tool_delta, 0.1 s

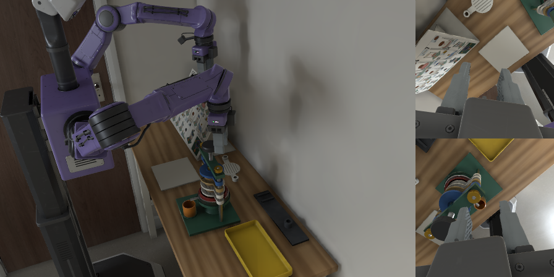R 1 621 965, 0 100 0, -24 0 -97, 39. L -39 546 1331, 0 100 0, -54 0 -84, 38. Base. Camera 974, -3 52 85, 100 6 0

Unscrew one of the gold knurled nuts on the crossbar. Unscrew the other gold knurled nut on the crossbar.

R495492509500500500500 L515530518500500566500
